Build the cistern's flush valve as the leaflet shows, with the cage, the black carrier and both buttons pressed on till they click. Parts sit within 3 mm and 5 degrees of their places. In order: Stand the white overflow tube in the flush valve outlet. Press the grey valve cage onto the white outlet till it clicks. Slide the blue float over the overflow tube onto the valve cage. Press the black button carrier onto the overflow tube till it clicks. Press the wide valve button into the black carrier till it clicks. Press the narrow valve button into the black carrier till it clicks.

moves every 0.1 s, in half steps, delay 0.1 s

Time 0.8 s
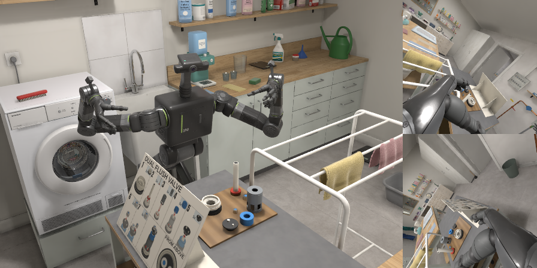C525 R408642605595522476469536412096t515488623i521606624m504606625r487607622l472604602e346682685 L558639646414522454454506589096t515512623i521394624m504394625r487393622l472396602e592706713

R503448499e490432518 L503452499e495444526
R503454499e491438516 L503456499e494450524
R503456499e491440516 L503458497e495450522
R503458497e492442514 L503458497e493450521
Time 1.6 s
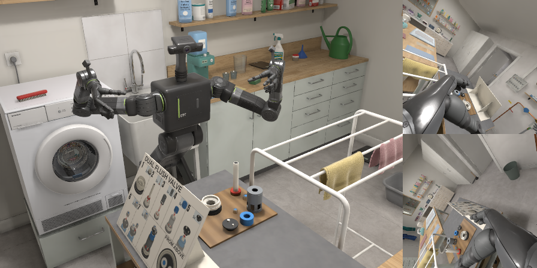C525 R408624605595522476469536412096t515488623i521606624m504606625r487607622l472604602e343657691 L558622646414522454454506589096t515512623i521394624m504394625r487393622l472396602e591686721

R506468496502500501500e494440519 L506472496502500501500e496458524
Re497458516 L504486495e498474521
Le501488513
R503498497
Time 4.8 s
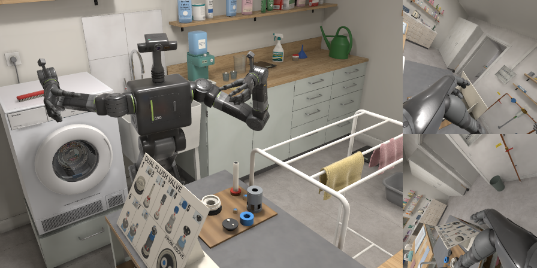C525 R364620586589522460455537419096t515488623i521606624m504606625r487607622l472604602e314649685 L519618601407522469470505595096t515512623i523395624m505394625r488437614l474424610e565680674

Lr501512463l503523457
Lr501501485l500502474
Lr501500496l500500494
L503506497t500497501i500506501m500503500l500500496
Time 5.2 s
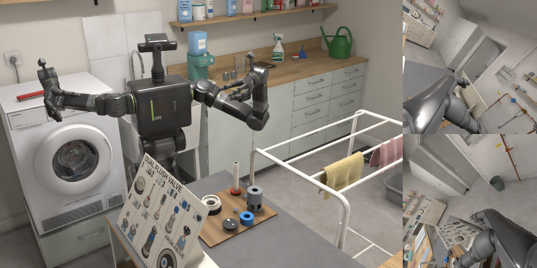C525 R364620586589522460455537419096t515488623i521606624m504606625r487607622l472604602e315649685 L519618601407522469470505595096t515512623i523394624m506394625r490460567l478461562e565680674

L507532488503498499500t500491501i500512501m500509500r500500499
L512558481503492497500t500489501i501514501m500512500
L515574476509482493500t500489500i501512500m500512500
L514572478515472489500t500488500i500511500m500512500
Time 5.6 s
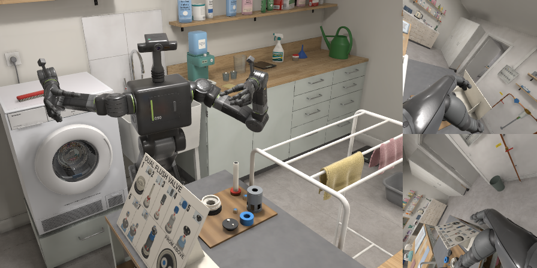C525 R364620586589522460455537419096t515488623i521606624m504606625r487607622l472604602e315649685 L521627598409524465465503594078t515501624i524410626m506406625r490460566l478461560e564685677

L510564481519466486500t500487500i500511500m500512500
L509560484521462487500t500486500i500511500m500512500
L506554485519462486500t500488500i500510500m500512500
L507550483519464486500t500491500i500505500m500505500
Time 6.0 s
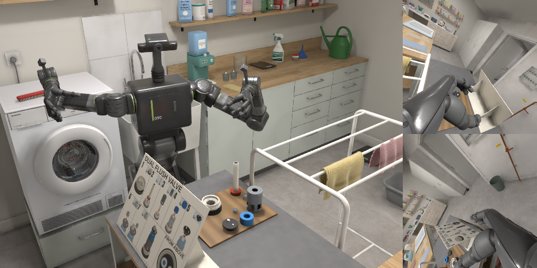C525 R364620586589522460455537419096t515488623i521606624m504606625r487607622l472604602e315649685 L523639594422537450445496583048t515485624i524424626m506421625r490460566l478461560e566684683

L507548483519464486500t500498500i500503500m500505500
L507548483521464487500t500498500
L506546485521462487500t500497499i500503499m500503499
L504546485521464487500t501488498i499507499m500506498r500500497l501499498
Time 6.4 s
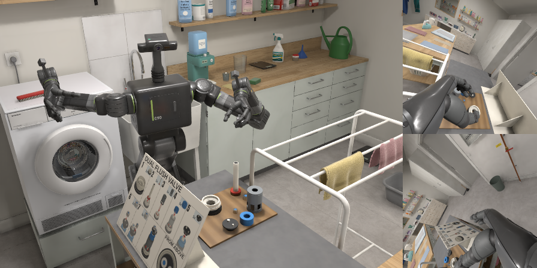C525 R364620586589522460455537419096t515488623i521606624m504606625r487607622l472604602e314649685 L524647591436548440429493570040t515481624i524427626m506426625r490460566l478461560e567682682

L504546485520464485500t500498500i500501500m500501500r499500500l501500500
L505548483520464485500t500502501i500497501r500500501
L505548483522462485500l500500501
L506550481521462487500i500498500
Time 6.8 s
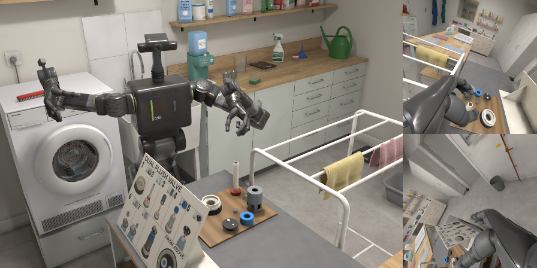C525 R364620586589522460455537419096t515488623i521606624m504606625r487607622l472604602e314649685 L525657589457561434414493550035t515478624i524428626m506428625r490460566l479461559e565680675

L506552481521464487500
L504556480519464486500t500501500
L505562478521464487500
L505564478518466488500
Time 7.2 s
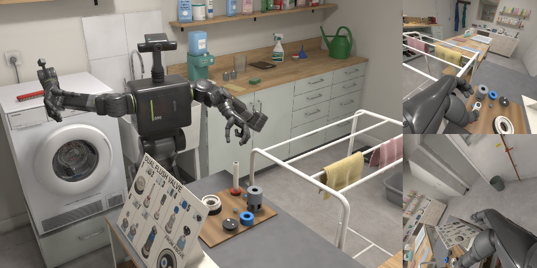C525 R364620586589522460455537419096t515488623i521606624m504606625r487607622l472604602e315649685 L527667585478572434404496527037t515479625i524427625m506427625r490460566l479461560e561679666

L504562480515474491500
L504554485509484493500
L504532491
L503514497
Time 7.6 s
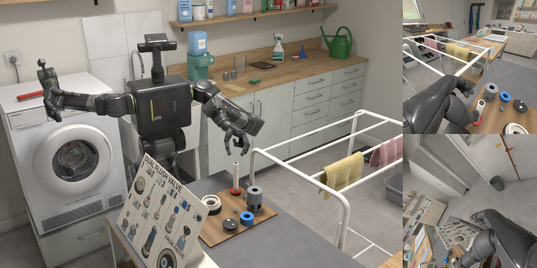C525 R364620586589522460455537419096t515488623i521606624m504606625r487607622l472604602e315649685 L528679582493579439401500512038t515480625i524427625m506427625r490460566l479461560e556682660

hold
hold
hold
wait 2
L505498498
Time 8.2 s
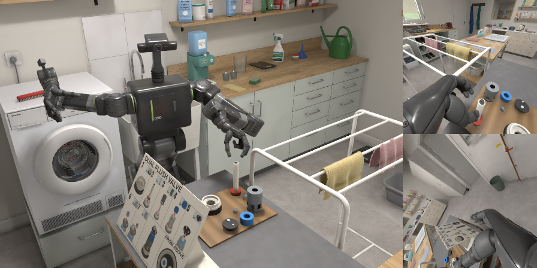C525 R364620586589522460455537419096t515488623i521606624m504606625r487607622l472604602e315649685 L527679582493579439401500512038t515480625i524427625m506427625r490460566l479461560e556682660

hold
L505500498
hold
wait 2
L502526486
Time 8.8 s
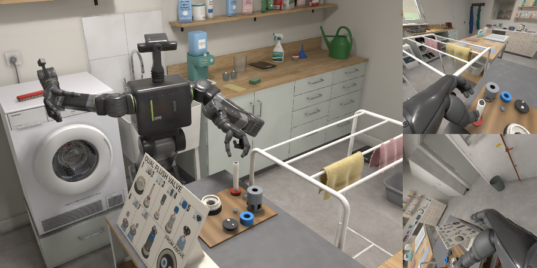C525 R364620586589522460455537419096t515488623i521606624m504606625r487607622l472604602e315649685 L528679582493579439401500512038t515480625i524427625m506427625r490460566l479461560e556682660

L500552470500498500500e493516501
L499570462
L498562464
L499544476
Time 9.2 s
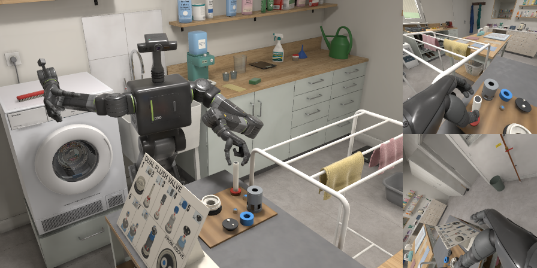C525 R364620586589522460455537419096t515488623i521606624m504606625r487607622l472604602e315649685 L527688577493579439401500511038t515480625i524427625m506427625r490460566l479461560e555684660

L500526485
hold
hold
L503500499
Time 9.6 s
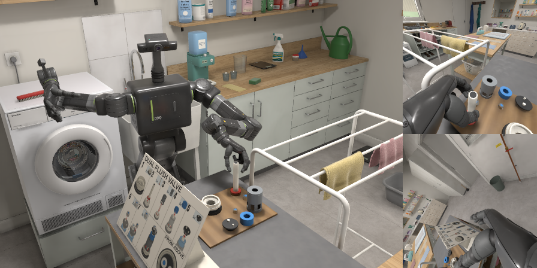C525 R364620586589522460455537419096t515488623i521606624m504606625r487607622l472604602e315649685 L527692574493579439401500511038t515480625i524427625m506427625r490460566l479461560e553687660

Lt500495500i500505500m500505500
hold
Lt500495500i500505500
Lt500495500i500505500m501505500
Lt500496500i500505500
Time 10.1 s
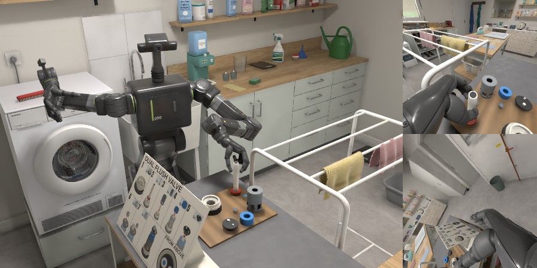C525 R364620586589522460455537419096t515488623i521606624m504606625r487607622l472604602e315649685 L527693574493579439401500511027t515474625i524432625m506432625r490460566l479461560e553687660

Lt500495500i500505500m500505500
Lt500496500i500505500m500505500
Lt500495500i500505500m500505500
Lt500499500i500501500m500501500
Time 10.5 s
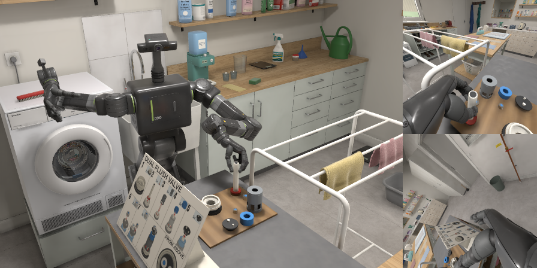C525 R364620586589522460455537419096t515488623i521606624m504606625r487607622l472604602e315649685 L527693574493579439401500511018t515471625i524438626m506437626r490460566l479461560e553687660

Lt500490497i499503498m500503498r500500499l500500499
Lt501482494i499507497m499507496r500500497l500500497
Lt502477491i498510496m499510495l501500497
Lt502479493i498511497r500500497
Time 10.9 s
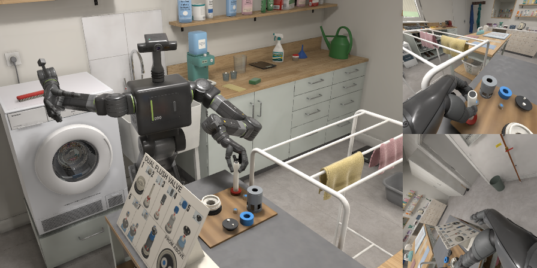C525 R364620586589522460455537419096t515488623i521606624m504606625r487607622l472604602e315649685 L527693574493579439401500511015t515468624i524438625m506438625r490460564l478461558e553687660

Lm500511496r500500497l501499497
Lr500500497
Lr500500497
Lr500500497l500500498
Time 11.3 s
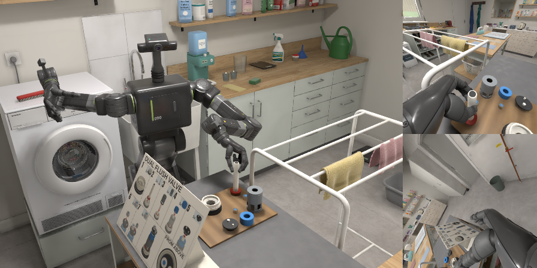C525 R364620586589522460455537419096t515488623i521606624m504606625r487607622l472604602e315649685 L527693574493579439401500511015t515468624i523439625m507438625r490460561l479460554e553687660

L501496498
L496470494502502501500
L487440484502506501500r500499498l500499498
L465428461500516500500e482458451
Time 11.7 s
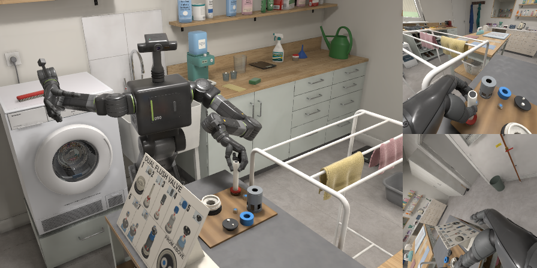C525 R364620586589522460455537419096t515488623i521606624m504606625r487607622l472604602e315649685 L526688573492579439401500513015t515468624i523439625m507438625r491460558l479460552e552685657

L440436437499526502500e471458442
L425452422499534502500r499499499l500499499e462462440
L422462419499538502500e458468445
L429480426500534500500
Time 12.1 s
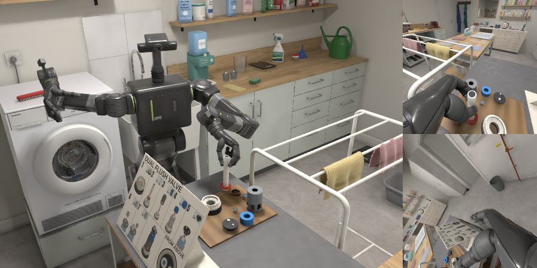C525 R364620586589522460455537419096t515488623i521606624m504606625r487607622l472604602e315649685 L514678562482579441404499528015t515468624i523439625m507438625r490459556l478459551e548679649

L439492435500528500500r500498499
L449510446500518500500
L461516459497510501500
L477516477
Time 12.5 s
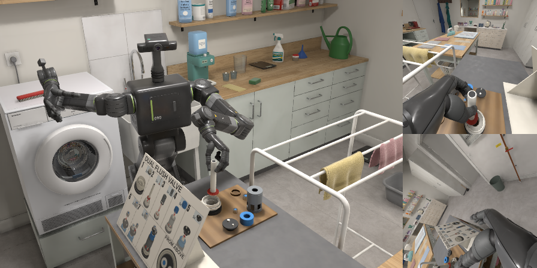C525 R364620586589522460455537419096t515488623i521606624m504606625r487607622l472604602e315649685 L502678551473579446410499544015t515468624i523439625m507438625r490457556l478458550e540676642

hold
L503502499500500500500
hold
hold
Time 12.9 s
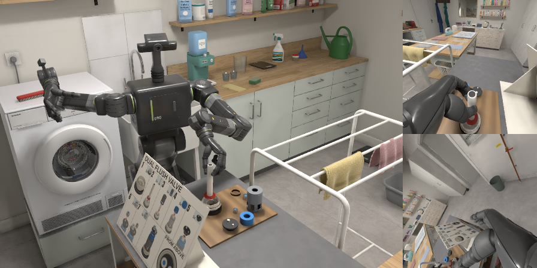C525 R364620586589522460455537419096t515488623i521606624m504606625r487607622l472604602e315649685 L500679549472579445411500545015t515468624i523439625m507438625r490457555l478458550e537677640

hold
L503498499502500496500
L501500498503500493500
L501506498503500493500
L501514498
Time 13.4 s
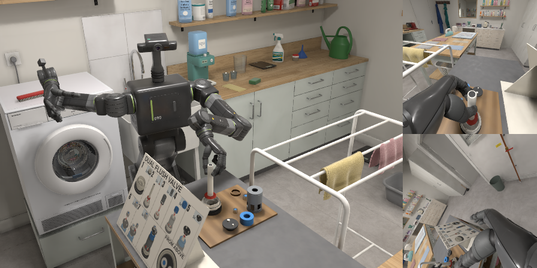C525 R364620586589522460455537419096t515488623i521606624m504606625r487607622l472604602e315649685 L500679549475580446411502545015t515468624i523439625m507438625r490457555l478458550e537676640

L503522499
L502528501
L504528502e506510507
L502524501
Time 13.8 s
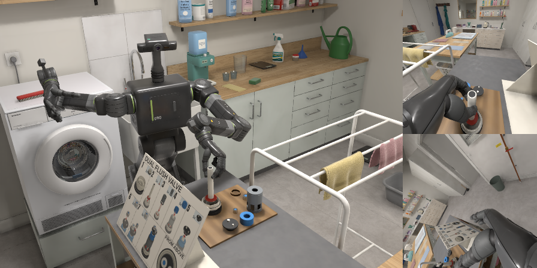C525 R364620586589522460455537419096t515488623i521606624m504606625r487607622l472604602e315649685 L500683549476581447410502545015t515468624i523439625m507438625r490457555l478458550e537678640

L503516499
L503512499
L503508499
hold
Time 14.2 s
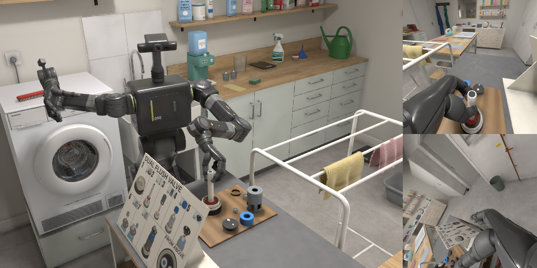C525 R364620586589522460455537419096t515488623i521606624m504606625r487607622l472604602e314649685 L500687549476581447411502545015t515468624i523439625m507438625r490457555l478458550e537679641

hold
Lt502484495i499508497m499508496
L502502501501500498500t501495499i500503499m500503499
Lt500501500i500499500m500499500
L502500501i500499500
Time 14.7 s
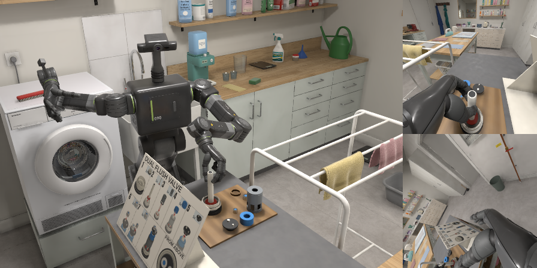C525 R364620586589522460455537419096t515488623i521606624m504606625r487607622l472604602e314649685 L500687549476581446411503545016t516469624i524439625m506438625r490457555l478458550e537679641

Lt499502500i499498500m500498500
Lt499502500i499498500m500498500
Lt499505500i500494500m500494500r500501501l500501501
Lt500506500i500493500m500493500r500501502l501503503
Lr500502506l500501504
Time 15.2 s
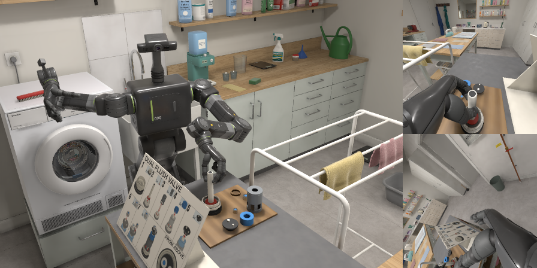C525 R364620586589522460455537419096t515488623i521606624m504606625r487607622l472604602e314649685 L500687549476581447411503545023t515472625i523435626m507434625r490457556l478458551e537679641

Lr500501504l500501503
Lt500501500r500501507l500500506
L508488508t500504500i501497500m500497500
L518466523497498501500t500509500i501491500m500491500r500501504
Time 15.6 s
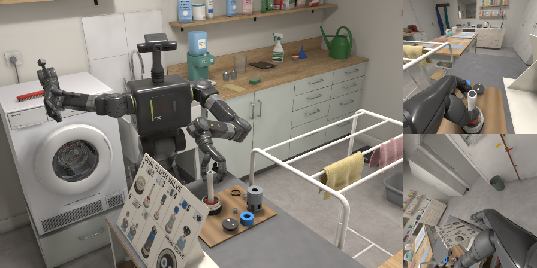C525 R364620586589522460455537419096t515488623i521606624m504606625r487607622l472604602e314649685 L500687549476581447411503545033t515477625i523429626m507429625r490459562l478461556e537679641

L544452534497490501500t500514500i500486500m500486500
L575462532497478503500t500517500i500483500m500484500r500500501
L602484522496468505500t500514500i500487500m500487500e535494526
L611506510494460504500e528502525
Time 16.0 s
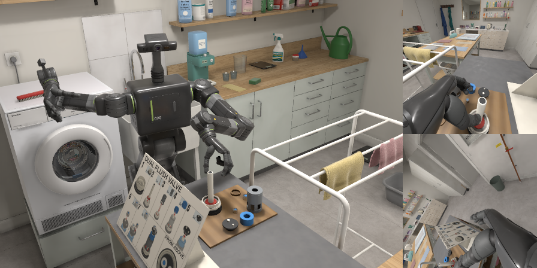C525 R364620586589522460455537419096t515488623i521606624m504606625r487607622l472604602e314649685 L507680553479580444408503539061t515491625i524415626m507415625r490460566l478460559e541678643

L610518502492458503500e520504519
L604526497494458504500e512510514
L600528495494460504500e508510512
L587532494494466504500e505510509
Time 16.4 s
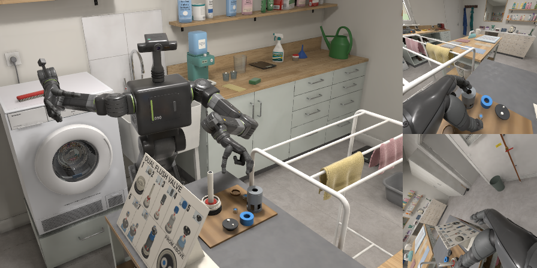C525 R364620586589522460455537419096t515488623i521606624m504606625r487607622l472604602e315649685 L527683554492577437401502514077t515499625i524408626m507408625r490460566l478460559e546679648

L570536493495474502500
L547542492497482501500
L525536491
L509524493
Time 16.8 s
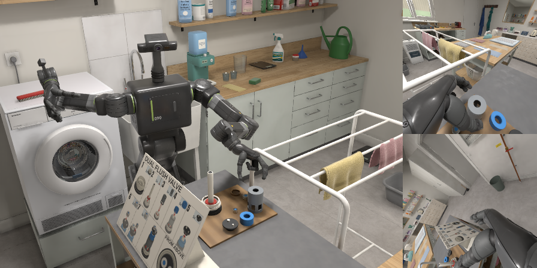C525 R364620586589522460455537419096t515488623i521606624m504606625r487607622l472604602e314649685 L542690552503575434400500495077t515499625i524408626m507408625r490460566l478460559e547682650

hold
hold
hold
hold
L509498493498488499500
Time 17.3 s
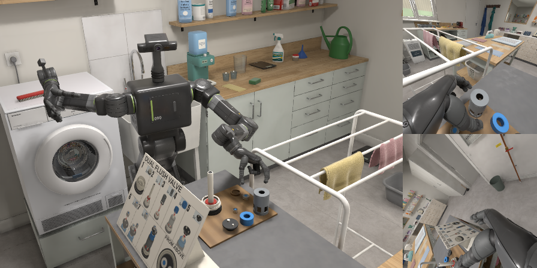C525 R364620586589522460455537419096t515488623i521606624m504606625r487607622l472604602e314649685 L542692552503575434400500495077t515499625i524408626m507408625r490460566l478460559e546682650

L520498485498478499500
L524500480498472499500
L525500482498474499500
L516500487
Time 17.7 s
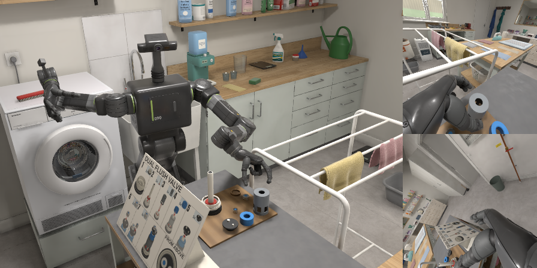C525 R364620586589522460455537419096t515488623i521606624m504606625r487607622l472604602e314649685 L546692549514574435402500480077t515499625i524408626m507408625r490460566l478460559e542680645

L509498495499492502500
hold
hold
hold
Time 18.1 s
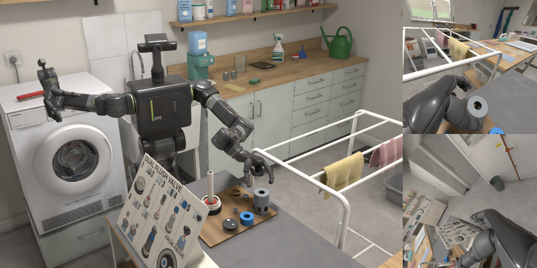C525 R364620586589522460455537419096t515488623i521606624m504606625r487607622l472604602e314649685 L547692548515574435403499476077t515499625i524408626m507408625r490460566l478460559e541680644

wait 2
L504520491
L508540482
L508554477501502498500e487510494
L508548477
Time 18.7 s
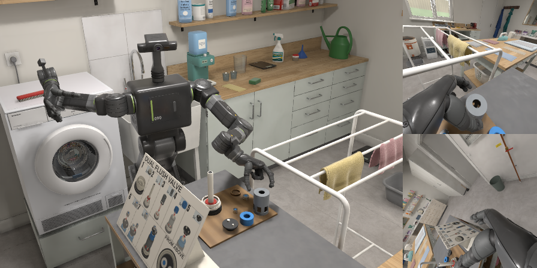C525 R364620586589522460455537419096t515488623i521606624m504606625r487607622l472604602e315649685 L547698545515574435403500477077t515499625i524408626m507408625r490460566l478460559e539681643

L506534485
L504520491
hold
hold
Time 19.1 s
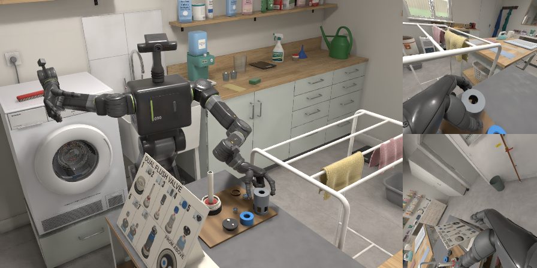C525 R364620586589522460455537419096t515488623i521606624m504606625r487607622l472604602e314649685 L548703543516574435403500477077t515499625i524408626m507408625r490460566l478460559e537682643

hold
Lt500496500i500504500m500505500
Lt500490500i500510500m500511500
Lt500489500i500510500m500512500
Lt500490500i500510500m500512500
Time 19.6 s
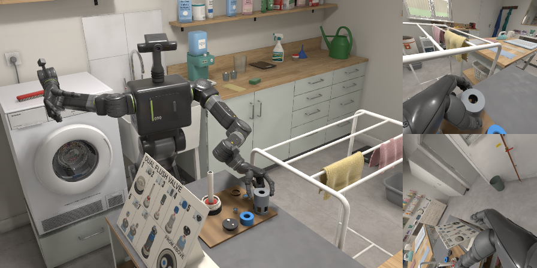C525 R364620586589522460455537419096t515488623i521606624m504606625r487607622l472604602e314649685 L548703543515574435403500477063t515493625i524415626m507415626r490460566l478460559e537682643

Lt500490500i500510500m500505500
Lt500494500i499502500m499503499
Lt501476497i499508499m499510497r500500497l501500498
Lt503461490i498516496m499518494
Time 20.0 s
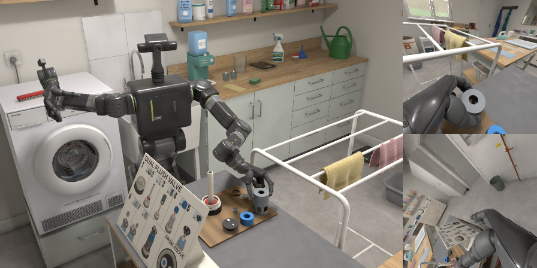C525 R364620586589522460455537419096t515488623i521606624m504606625r487607622l472604602e315649685 L548703543516574435403500477055t515490625i524419626m506419626r490460566l478460559e537682643

Lt503458488i498520496m500520494r500500497l501500497
Lt504457486i498523495m500523493r500500497
Lr500500497l500500498
Lt503458487r500500497l500500498
Lr500500497l500499498
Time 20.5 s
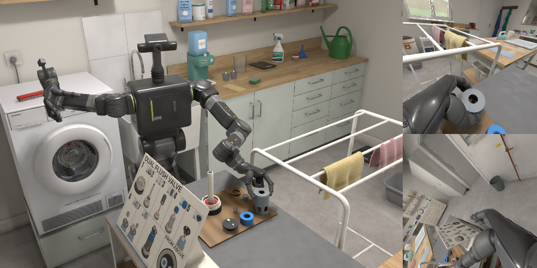C525 R364620586589522460455537419096t515488623i521606624m504606625r487607622l472604602e314649685 L548703543515574435403500477052t515487624i524420625m507420625r490460561l479460555e537682643

hold
Lr500499497l500499498
hold
hold
Lt503459488i498522496m499522494r499499499l500499499
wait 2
L497470503r500498499l500500499
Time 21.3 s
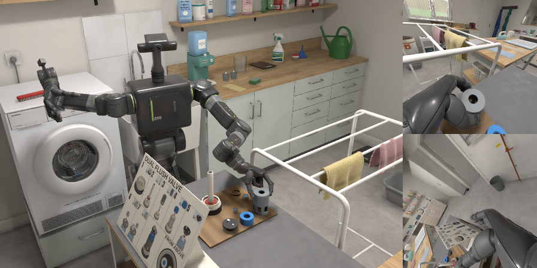C525 R364620586589522460455537419096t515488623i521606624m504606625r487607622l472604602e314649685 L548703543515574435403500477052t515487624i524420625m506420625r490458556l478458551e537682643

L490438502500502500500
L474406504500510500500
L458400506500516500500e510460491
L444396509500524500500e512460492
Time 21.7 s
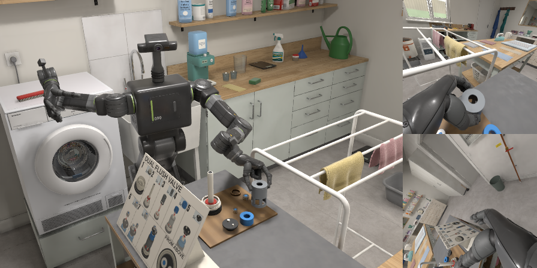C525 R364620586589522460455537419096t515488623i521606624m504606625r487607622l472604602e314649685 L543689544512574434402501482052t515487624i524420625m506420625r490457556l478458551e539678641

L438396508500528500500e508458491
L436400507500530500500e505462489
L434400507499530502500e501458487
L430406507499532502500
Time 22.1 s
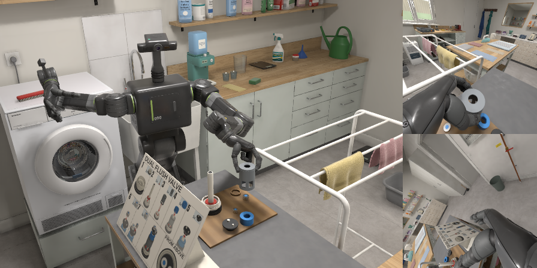C525 R364620586589522460455537419096t515488623i521606624m504606625r487607622l472604602e314649685 L532672545502574433400501498052t515487624i524420625m506420625r490457556l478458551e540672640

L427410508500532500500
L418424508500530500500e496444485
L413442511500526500500e502430490
L417472510502522501500e503434493
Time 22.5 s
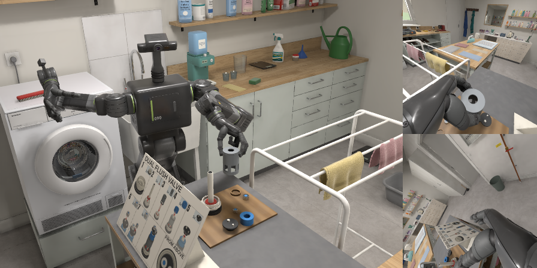C525 R364620586589522460455537419096t515488623i521606624m504606625r487607622l472604602e315649685 L517657547488574434402501518052t515487624i524420625m506420625r490457556l478458551e539664637

L424494509502516501500e496460494
L439512506501512503500e487488490
L450516505
L472516503t502460488i498521496
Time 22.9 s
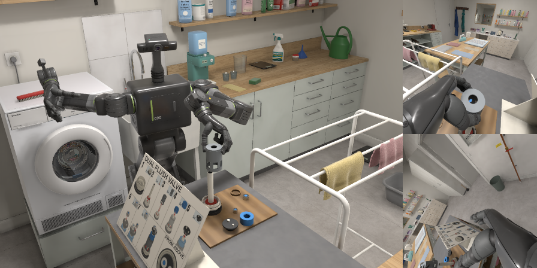C525 R364620586589522460455537419096t515488623i521606624m504606625r487607622l472604602e314649685 L503655549482574436404500527052t515487624i524420625m506420625r490457556l478458551e538655636

L488508502
L502500501500500500500
hold
hold
hold
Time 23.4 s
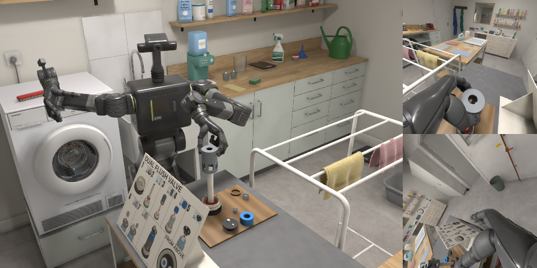C525 R364620586589522460455537419096t515488623i521606624m504606625r487607622l472604602e315649685 L500657549481574436404500528053t514487624i523420625m506420625r490457556l478458551e537656635

L503512497502500501500
L503530497504500500500
L503562497
L503584499e505544509
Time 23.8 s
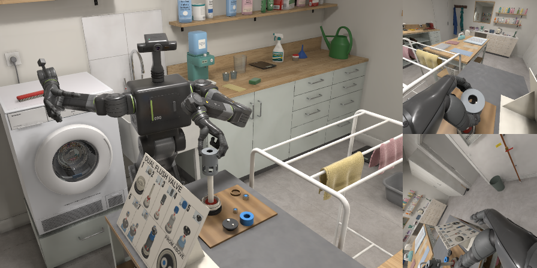C525 R364620586589522460455537419096t515488623i521606624m504606625r487607622l472604602e315649685 L500662549481576437404500528053t514487624i523420625m506420625r490457556l478458551e537659635

L503594499e509550515
L502584501e507544514
L502562501
L504544502
